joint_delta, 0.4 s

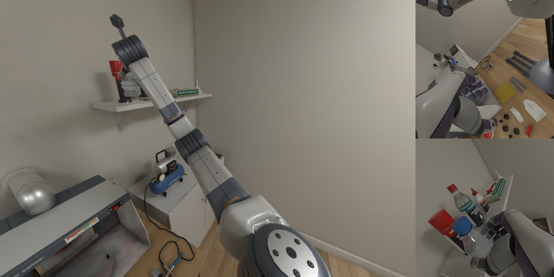R joints 97 35 -32 71 7 -91 102, 700 -456 777, 93 1 -36, 2 -100 5, 47, tips 17 11 125, 21 73 126, 3 73 126, -13 71 122, -27 66 109. L joints 107 63 -89 96 133 -89 -62, 468 265 447, 0 1 -100, 17 98 1, 50, tips 15 -14 125, 21 -80 125, 4 -80 126, -13 -80 122, -28 -82 109. Torso joints 763. Base. Head -59 22. Camera 98 -80 753, 48 -79 -38, -86 -51 0

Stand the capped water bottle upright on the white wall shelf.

R507472492432482549507485t500542489i500476493m501485494r500496500l500500500 L499500500498500500499500t500500500i500499500m500499500r500500500l500500500
